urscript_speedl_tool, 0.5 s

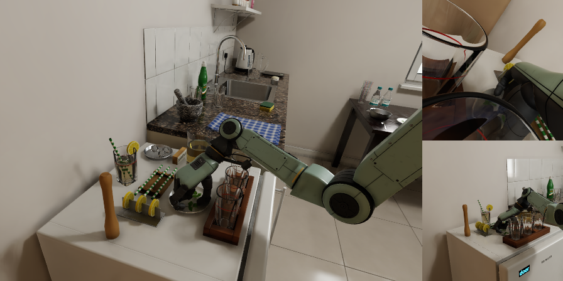R -18 521 575, -8 100 -5, -84 -9 -53, 24, tips 23 26 128, 22 86 130, 8 52 90, -13 48 79. Camera 527, 4 45 89, 100 -9 0

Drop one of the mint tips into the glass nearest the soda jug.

speedl(in_tool([0.000, -0.001, 0.003, 0.00, 0.00, 0.00]), a=5)
rq_move(222)
set_thumb([0.000, 0.010, 0.000])
set_index([0.002, -0.014, 0.000])
set_middle([0.000, 0.000, 0.000])
set_ring([0.000, 0.000, 0.000])
